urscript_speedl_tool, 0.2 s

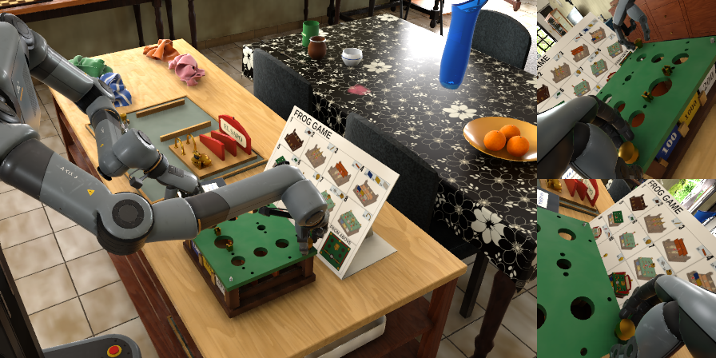R 87 854 941, 0 100 -2, 31 2 95, 32, tips 17 22 123, 26 71 124, 6 71 124, -13 40 66. L -212 853 1055, 0 100 -1, -99 0 -14, 32, tips 17 -23 123, 26 -71 125, 6 -71 125, -13 -40 66. Base. Camera 983, 0 58 82, 100 1 0

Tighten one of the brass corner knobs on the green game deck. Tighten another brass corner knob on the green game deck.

speedl(in_tool([0.006, 0.000, -0.006, -0.05, 0.02, -0.52]), a=5) # right
rq_move(170) # right
set_thumb([0.000, 0.000, 0.000]) # right
set_index([0.000, 0.000, 0.000]) # right
set_middle([0.000, 0.000, 0.000]) # right
set_ring([0.000, 0.000, 0.000]) # right
speedl(in_tool([-0.001, -0.001, 0.000, 0.04, 0.01, -0.51]), a=5) # left
rq_move(171) # left
set_thumb([0.000, 0.000, 0.000]) # left
set_index([0.000, 0.000, 0.000]) # left
set_middle([0.000, 0.000, 0.000]) # left
set_ring([0.000, 0.000, 0.000]) # left
set_base([0.000, 0.000, 0.00])
